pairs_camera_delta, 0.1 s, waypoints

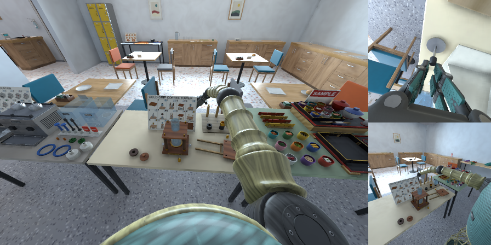R 80 -142 1212, -64 55 54, -8 66 -75, 15. Base. Head -27 41. Camera 771, 0 -76 -66

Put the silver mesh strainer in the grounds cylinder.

position x=+0 y=-30 z=-26 rotation rx=+0.3 ry=+0.0 rz=-0.7 grip=-14 | base forward=+0 left=+0 turn_left=+0.0 | head pan=+0.3 tilt=+0.1
